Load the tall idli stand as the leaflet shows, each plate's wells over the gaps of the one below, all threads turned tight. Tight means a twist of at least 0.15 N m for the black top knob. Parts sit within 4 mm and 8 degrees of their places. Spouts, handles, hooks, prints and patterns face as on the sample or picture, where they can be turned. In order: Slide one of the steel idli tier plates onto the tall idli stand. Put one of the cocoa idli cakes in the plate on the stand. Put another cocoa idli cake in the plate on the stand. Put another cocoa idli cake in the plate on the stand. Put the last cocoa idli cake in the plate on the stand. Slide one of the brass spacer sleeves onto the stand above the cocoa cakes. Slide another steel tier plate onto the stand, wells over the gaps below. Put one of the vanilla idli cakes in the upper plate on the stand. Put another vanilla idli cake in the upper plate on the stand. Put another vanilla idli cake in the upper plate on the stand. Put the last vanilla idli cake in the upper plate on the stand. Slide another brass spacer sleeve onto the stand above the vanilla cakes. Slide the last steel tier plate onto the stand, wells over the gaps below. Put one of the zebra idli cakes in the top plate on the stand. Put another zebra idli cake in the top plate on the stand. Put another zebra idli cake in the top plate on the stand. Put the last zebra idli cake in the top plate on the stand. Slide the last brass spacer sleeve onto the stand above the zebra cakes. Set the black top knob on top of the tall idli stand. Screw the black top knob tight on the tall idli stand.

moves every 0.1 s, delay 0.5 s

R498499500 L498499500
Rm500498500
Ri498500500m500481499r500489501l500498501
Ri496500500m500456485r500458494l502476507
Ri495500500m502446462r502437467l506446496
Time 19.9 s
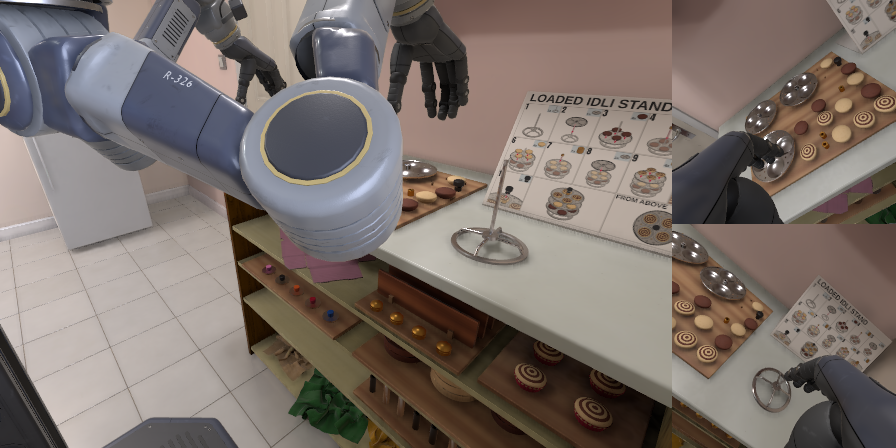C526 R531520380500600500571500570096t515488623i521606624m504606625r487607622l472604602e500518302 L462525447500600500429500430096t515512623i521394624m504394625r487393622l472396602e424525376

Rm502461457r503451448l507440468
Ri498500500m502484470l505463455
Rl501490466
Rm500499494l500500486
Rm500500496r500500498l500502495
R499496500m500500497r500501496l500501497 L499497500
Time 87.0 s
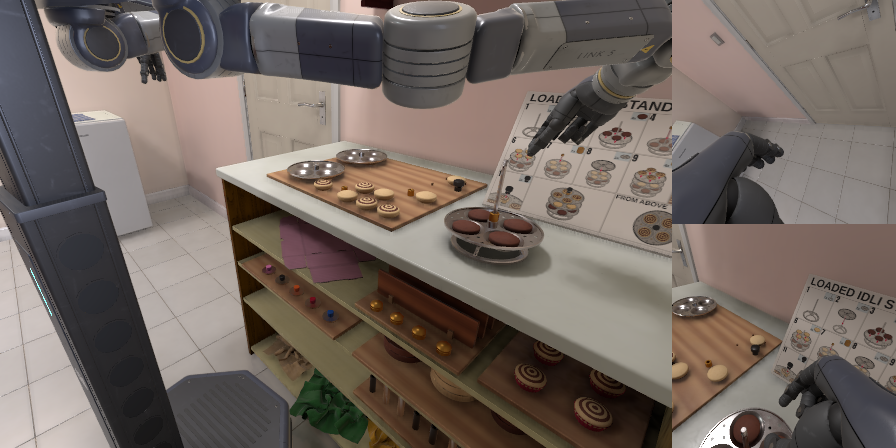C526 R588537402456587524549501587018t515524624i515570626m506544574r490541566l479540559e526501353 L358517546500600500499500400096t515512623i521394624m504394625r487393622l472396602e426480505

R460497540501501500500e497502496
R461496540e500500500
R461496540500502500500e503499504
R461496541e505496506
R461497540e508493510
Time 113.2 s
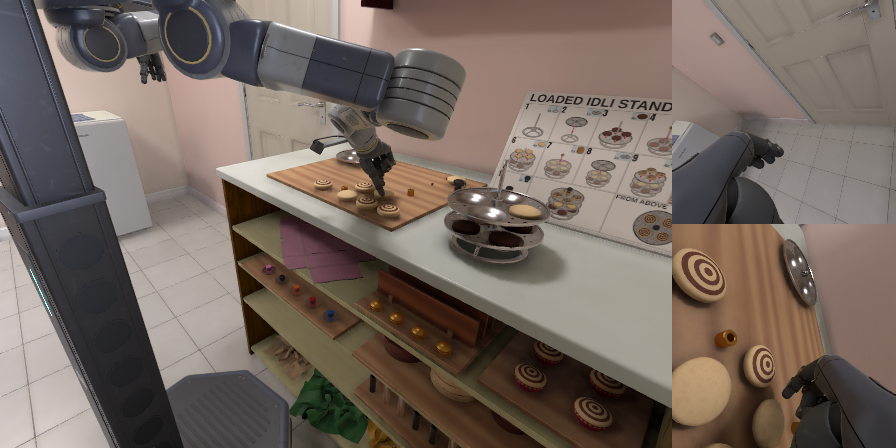C526 R531578461542591494515500599036t515511624i515581625m507544574r490540566l479539560e528513364 L358517546500600500499500400096t515512623i521394624m504394625r487393622l472396602e426480505

Rr500500497
Rt501507499i500494499m500500497r500500497l501500497
Ri500493499m500500497r500500497
Rm500500497r500500497l501501498
Rm500500497l500501498
R499498499
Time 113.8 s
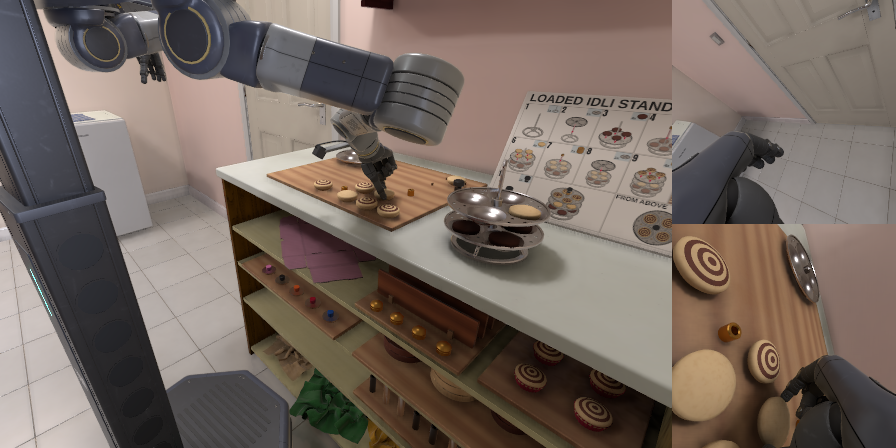C526 R532580461542591494515500599031t515514624i515576626m507544573r490540565l479539558e527514364 L358517546500600500499500400096t515512623i521394624m504394625r487393622l472396602e426480505

R499491499t500506500m500500498r499501499l500501498
R500481499
R502468496e504476497
R506460491500501500500e503468492
R514462479499504500500e498467482
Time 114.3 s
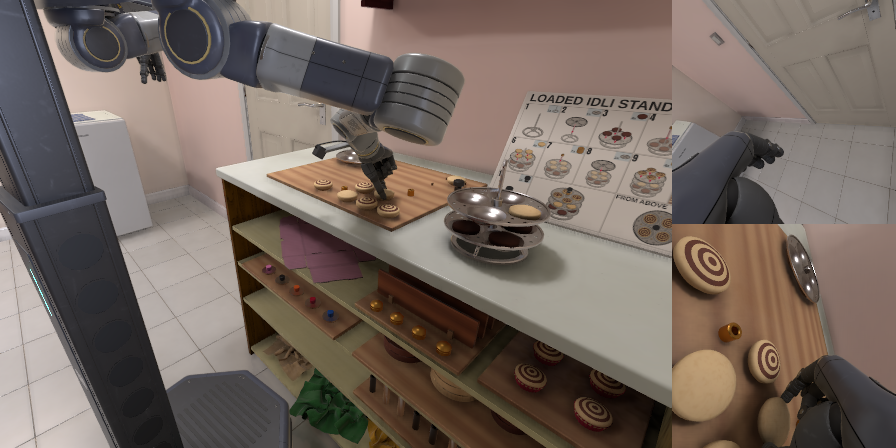C526 R532580461541591494515500599029t515515624i515575625m507544568r490540561l479540555e527514364 L358517546500600500499500400096t515512623i521394624m504394625r487393622l472396602e426480505

R522469468498508500500e493469473
R527478461498510500500r500501499e488476468
R529484458498510501500e484480467 Le502501499
R530487457498509501500e481482467
R530487457498509500500t499506499i501493499e480482470
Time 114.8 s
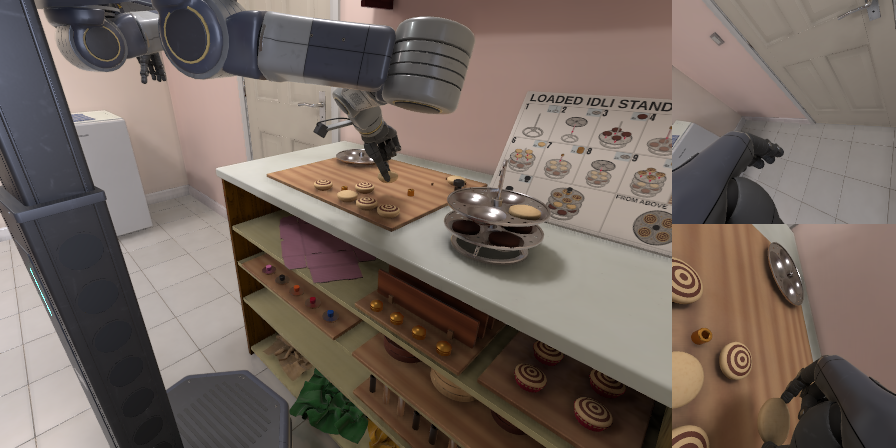C526 R534565458541591493516500599028t515516624i515575625m507544566r490541560l479541553e529505361 L358517546500600500499500400096t515512623i521394624m504394625r487393622l472396602e426480505

R530486458498510500500e481482476
R530488458498510500500e481484478
R530496460498508501500e483491481
R529505463498507500500e487501485
R522515474e494509492
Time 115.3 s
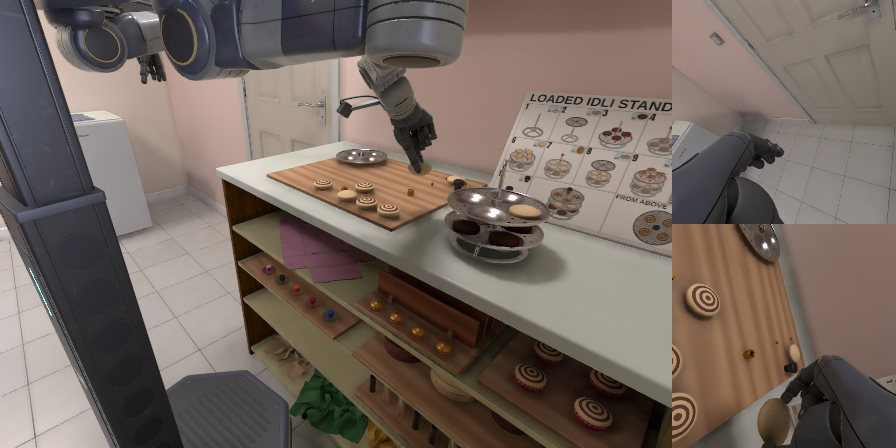C526 R549555435538591483533504594028t515516624i515574625m507544566r490542559l479541553e521492344 L358517546500600500499500400096t515512623i521394624m504394625r487393622l472396602e426480505

R514522486e499513497
R507520494500500500500e501512499
R501513498
R498505500
R498501500
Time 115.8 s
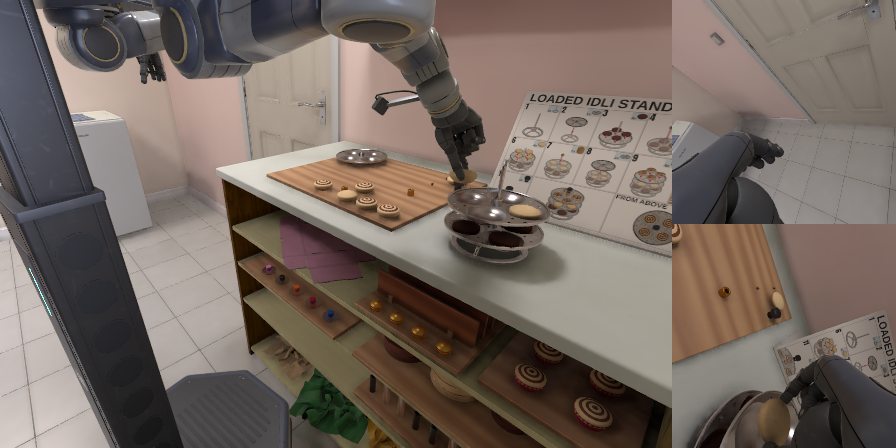C526 R566553414534590474547507588027t514516624i515574625m507544566r490542559l479541553e510486332 L358516546500600500499500400096t515512623i521394624m504394625r487393622l472396602e426480505

Rt501506500
hold
Rt501504500i501496500
R499500500t500501500i500499500
R500501500t500499500i500501500
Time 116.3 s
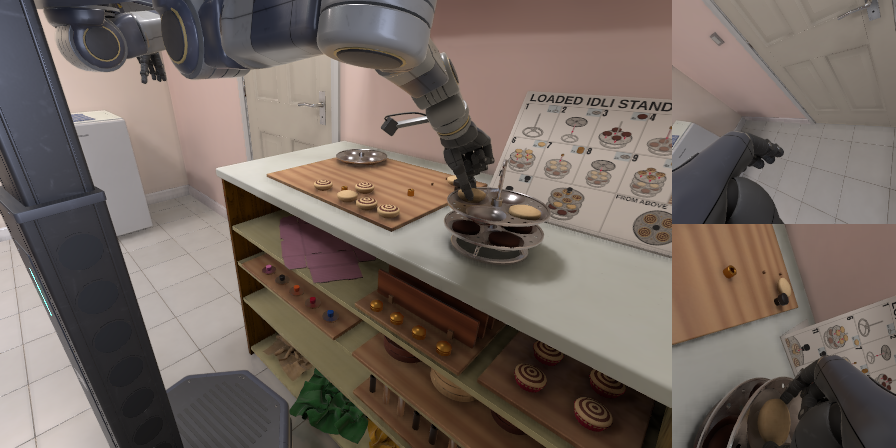C526 R568561411534590474547507588027t514517624i515573625m507544566r490542559l479541553e510491331 L358516546500600500499500400096t515512623i521394624m504394625r487393622l472396602e426480504

R500500500t500498500i500502500
R499497500t499497500i500503500
R499494500t500495500i500504500
R498492500t500489500i500512500m500500504r500499503l500499502
R495488501i500513500m500500506r500499505l500500503
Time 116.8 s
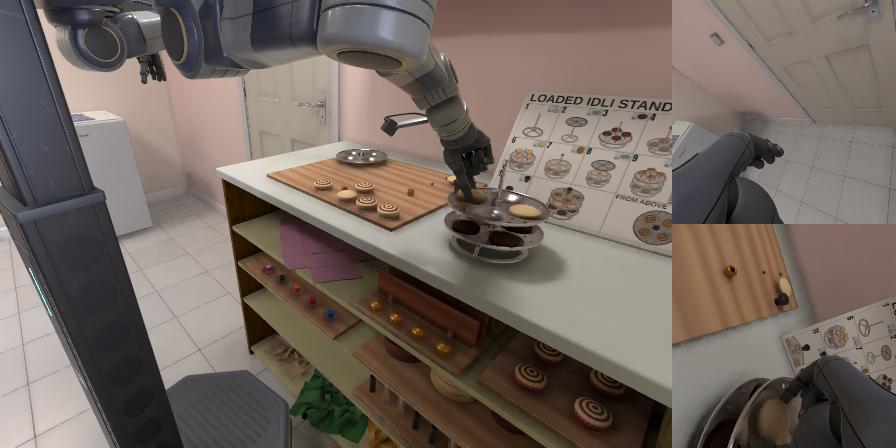C526 R568561411534590474547507588027t515516624i515574625m507544566r490542559l479541553e510491331 L358516546500600500499500400096t515512623i521394624m504394625r487393622l472396602e426480504

R491482504i500509500m500500506l500500503
R484474511r500500504l500500503
R475471518501500501500r500500502e503480506
R466482525503499504500m500500501r500500502e507487510
R460497530504497507500l500499501e511500512
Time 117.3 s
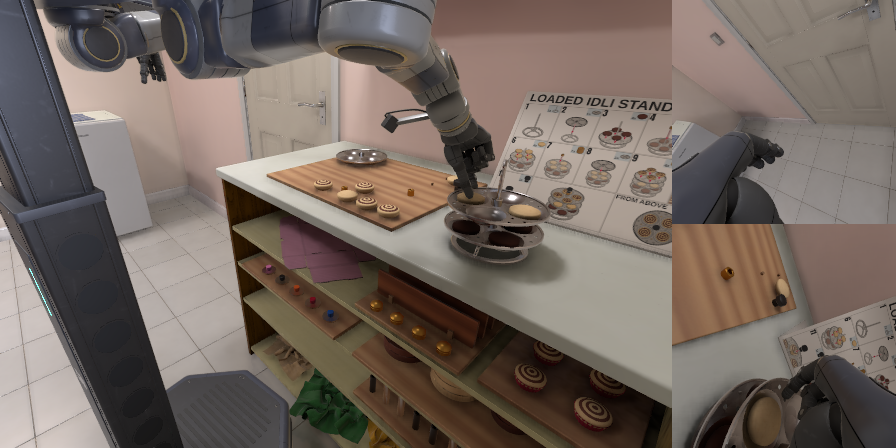C526 R569560412534590474547507588037t514510625i515581626m507544567r490541560l479541554e510490331 L358516546500600500499500400096t515512623i521394624m504394625r487393622l472396602e426480504

R458506532505497508500e514509514
R458510531505497508500e516513518
R458511531504497508500l501500501e518514521
R457512531504497508500t501500500e518515522
R457512532505497507500e518517525
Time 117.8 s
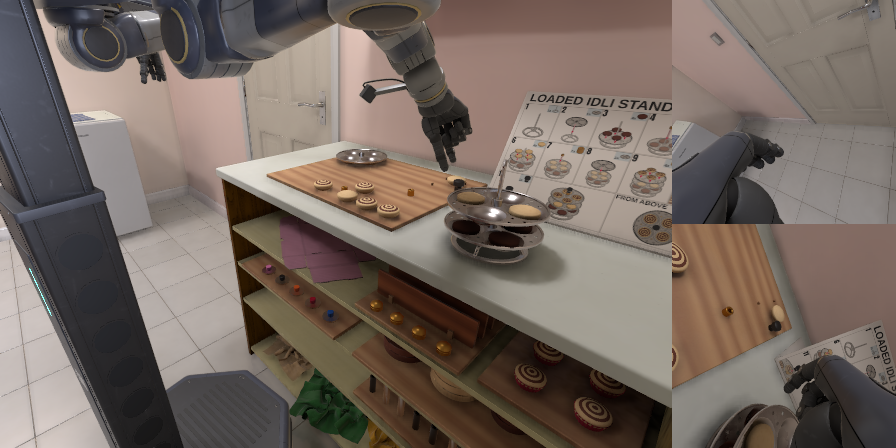C526 R556549421531592477546506589048t514503624i515590626m507543574r490541566l478540558e511483333 L358516546500600500499500400096t515512623i521394624m504394625r487393622l472396602e426480504

R457511532505497507500e518520528
R458511531505497507500e516521529
R459514530505497508500e513526531
R466521526505496508500e508529526
R474528519505497507500e503530516
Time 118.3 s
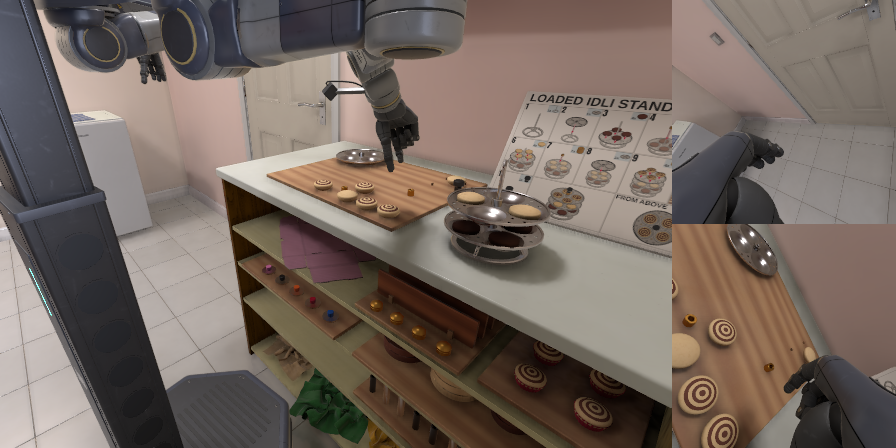C526 R533555440518598487540505592048t515504624i515590626m507543574r490541566l479539559e520490343 L358517546500600500499500400096t515512623i521394624m504394625r487393622l472396602e426480504

R485525510504498505500
R494518503503498504500
R499510499
hold
hold
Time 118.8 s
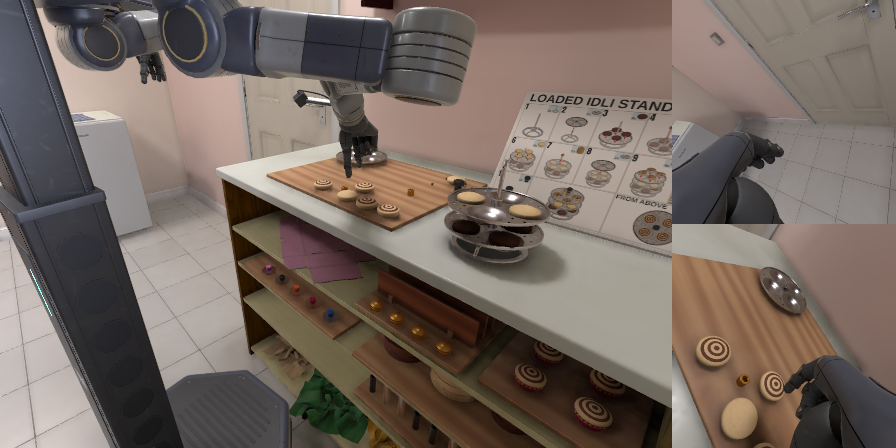C526 R512564456505600497533501594048t515504624i515590626m507543574r490541566l479539560e528502358 L358517546500600500499500400096t515512623i521394624m504394625r487393622l472396602e426479505

hold
hold
hold
R500500499
hold
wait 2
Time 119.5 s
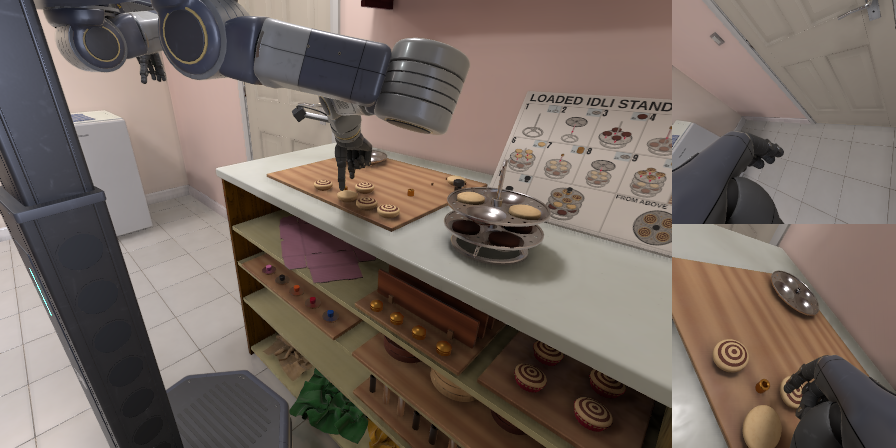C526 R509571458500600500531500595048t515504624i515590626m507543574r490541566l479539560e527510359 L358517546500600500499500400096t515512623i521394624m504394625r487393622l472396602e426480505

R499504499t500504500i500496500
R499510499
R500513498t500504500i500496500
R500514498t500504500i500496500
R499512499t500504500i500496500
R499510499t500504500i500496500
R499506499t500504500i500495500
Ri500495500
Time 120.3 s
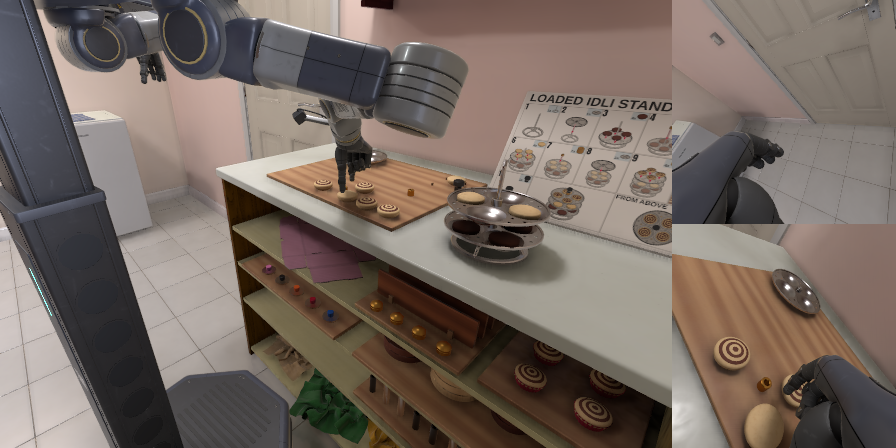C526 R509573458500600500531500595045t515505624i515588626m507543574r490541566l479539560e526512359 L358517546500600500499500400096t515512623i521394624m504394625r487393622l472396602e426480505

Rt500503500i500495500
Rt500504500i500495500
Ri500495500
Ri500497500
Rt500505499i500495499m500500497r500500497l500500498
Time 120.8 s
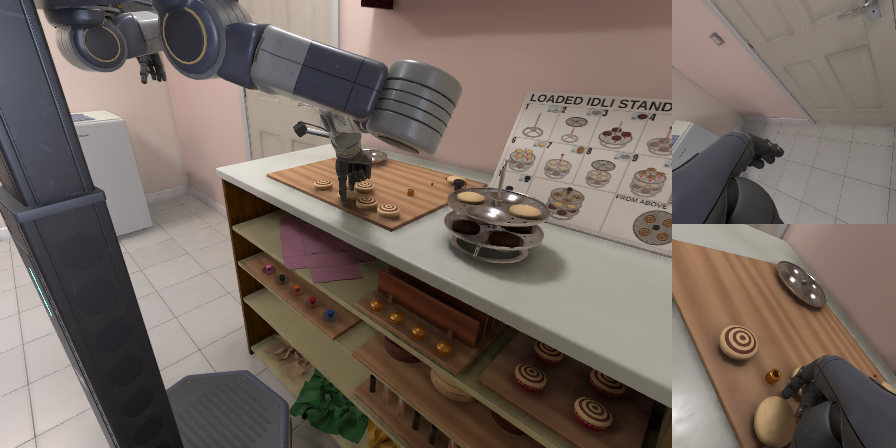C526 R509580458500600500531500595035t515512624i515581626m507543574r490541566l479539560e525516358 L358517546500600500499500400096t515512623i521394624m504394625r487393622l472396602e426480505

Ri501495499
Rt501507499i501493499m500500497r500500497l500500497
R499498499m500500497r500500497
R499490499t500506500m500500497r500500497l501501498
R500481499t500506500m500500497l501501498
R501468499e507474502
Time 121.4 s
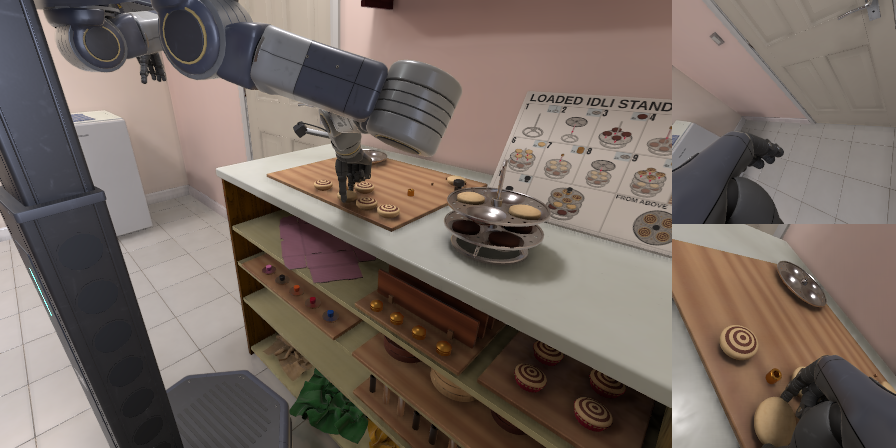C526 R509580458500600500531500595030t515514624i515576626m507544573r490541565l479539559e525516358 L358517546500600500499500400096t515512623i521394624m504394625r487393622l472396602e426480505

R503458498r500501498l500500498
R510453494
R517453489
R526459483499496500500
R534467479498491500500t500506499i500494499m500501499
